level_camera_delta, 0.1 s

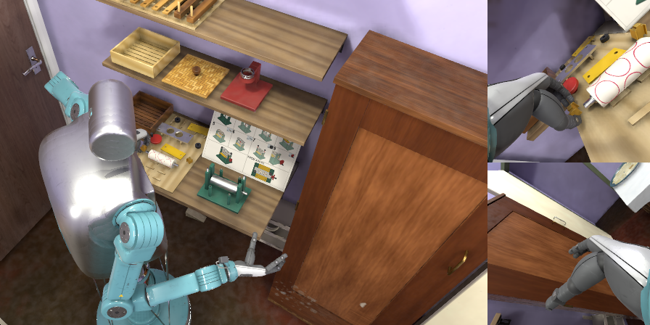R 178 1222 658, 52 -14 84, 83 31 -46, 96, tips 15 -12 123, 21 106 124, 4 106 125. L -347 1497 1295, 7 99 12, -49 14 -86, 32, tips 15 -23 124, 21 -70 125, 4 -70 125. Base. Camera 1534, 6 77 63, 100 -8 0

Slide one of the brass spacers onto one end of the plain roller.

L500500500500500500495t500496500i500502500m500504500 B500500500
